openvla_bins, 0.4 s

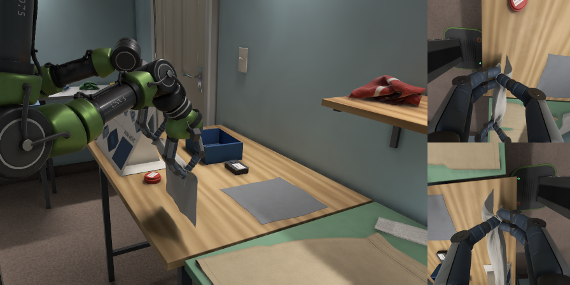R -71 69 873, -3 95 32, -88 13 -46, 0, tips 0 -6 142, 12 8 144, -12 6 144. L -168 -21 1031, -3 95 32, 88 -13 46, 0, tips 0 5 141, 12 -6 144, -12 -7 144. Base. Camera 537, 3 -95 -32

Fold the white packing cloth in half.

140 145 143 128 128 128 1 128 128 128 128 128 128 128 128 128 139 146 143 128 128 128 0 128 128 128 128 128 128 128 128 128 128 128 128
